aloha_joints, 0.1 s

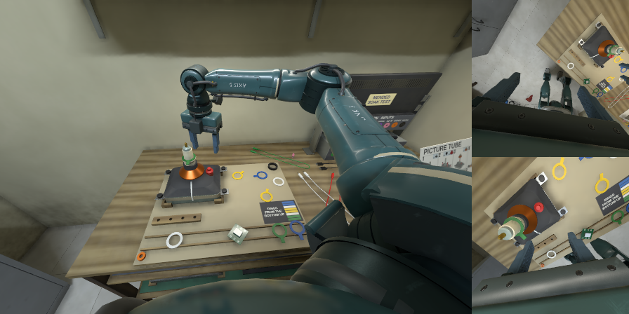R joints 105 40 -99 88 -80 90 99, 515 -211 278, 2 0 -100, -79 -62 -1, 65. L joints 146 11 -139 47 -31 108 -158, 499 181 565, 0 0 -100, 0 -100 0, 110. Torso joints 422. Base. Head -34 39. Camera 100 -49 582, 64 -44 -62, -57 -82 0
[2.540, 0.191, -2.418, 0.825, -0.543, 1.890, -2.764, 1.00, 1.830, 0.705, -1.733, 1.535, -1.391, 1.577, 1.721, 0.59, 0.422, 0.000, 0.000, 0.000, -0.602, 0.674]

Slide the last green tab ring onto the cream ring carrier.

[2.541, 0.191, -2.418, 0.825, -0.543, 1.889, -2.764, 1.00, 1.835, 0.863, -1.784, 1.769, -1.413, 1.520, 1.808, 0.59, 0.422, 0.000, 0.000, 0.000, -0.601, 0.674]
